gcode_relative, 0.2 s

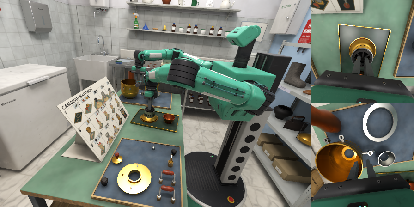R 668 -298 163, 0 0 -100, -99 13 0, 24. L 559 0 92, 0 1 -100, -31 -95 -1, 12. Base. Camera 557 852 541, -3 -90 -44, -100 0 8

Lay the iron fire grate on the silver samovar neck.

T1 G91 G1 X0.2 Y-0.8 Z-4.7
T2 G91 G1 X-0.7 Y0.1 Z-2.6 A-0.3 B-0.2 C0.0 S0.0
